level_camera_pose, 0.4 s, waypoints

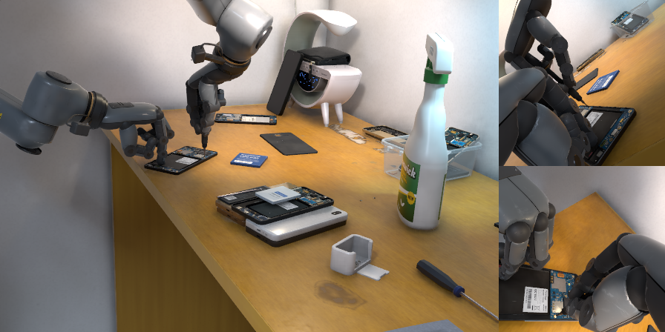R -70 314 1126, 1 100 0, -56 1 83, 0, tips 20 40 122, 24 54 124, 6 55 124, -14 43 56. L -142 361 1090, 43 88 22, -77 48 -41, 0, tips 23 -44 81, 23 -39 120, 6 -44 75, -13 -40 67. Base. Camera 377, 1 32 95, 100 -4 0
R482579532501600500444501583000t500500500i500500500m500500500r500500500 L465590522543588522423548459000t500500500i500500500m500500500r500500500 B500500500

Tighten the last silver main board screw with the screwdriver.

R483580532500600501502499600000t501522490i499488495m500487493 L464592523542588522422548459000t500500499i500503498m500500501
